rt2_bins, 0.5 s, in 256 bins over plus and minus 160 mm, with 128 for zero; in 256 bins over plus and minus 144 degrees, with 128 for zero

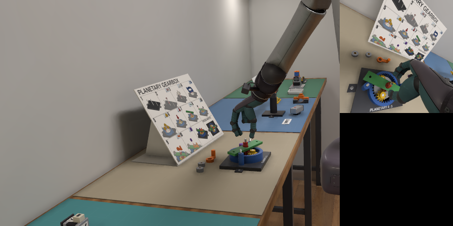R 461 -156 101, 0 0 -100, 95 -30 0, 40, tips 15 19 125, 24 74 125, 6 75 125, -10 40 66, -21 39 59. Camera -91 1127 467, 54 -82 -20, -84 -53 -8

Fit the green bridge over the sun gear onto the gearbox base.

0 124 120 116 126 123 131 149 128 128 128 128 128 128 128 128 128 128 128 128 128 128 128
